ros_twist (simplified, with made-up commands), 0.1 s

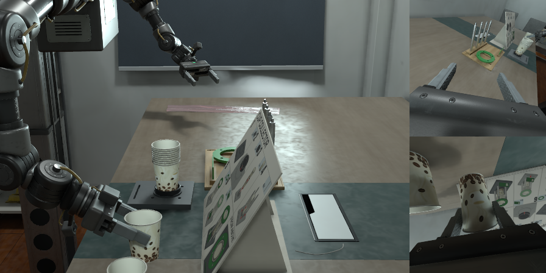R 262 -647 115, 86 0 -50, 0 100 0, 60. L 427 324 194, 40 -86 -31, -91 -42 2, 88. Base. Camera 352 -1556 625, 4 94 -33, 100 -4 -1

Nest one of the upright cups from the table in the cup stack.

right_twist: {linear: {x: -0.001, y: 0.001, z: 0.020}, angular: {x: 0.00, y: 0.00, z: 0.00}}
right_gripper: {position: 0.059}
left_twist: {linear: {x: 0.000, y: 0.000, z: 0.000}, angular: {x: 0.00, y: 0.00, z: 0.00}}
left_gripper: {position: 0.088}
cmd_vel: {linear: {x: 0.000, y: 0.000}, angular: {z: 0.00}}
